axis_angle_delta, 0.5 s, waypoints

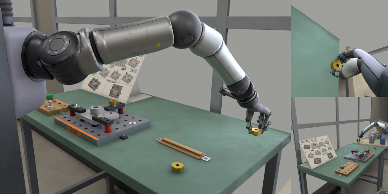R 427 -642 54, 0 0 -100, 51 -86 0, 26, tips 13 20 104, 20 58 105, 5 59 105, -9 36 47. Base. Camera -497 -508 421, 93 25 -28, 26 -96 0

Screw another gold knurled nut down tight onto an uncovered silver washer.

position: -1.9 10.7 7.8; rotation: -0.03 0.05 1.00 6.8; gripper: 1.1; thumb: 0.1 1.1 -0.3; index: -0.1 -0.5 -0.1; middle: 0.0 -0.7 -0.2; ring: 0.0 0.0 0.0
base: 0.0 0.0 0.0
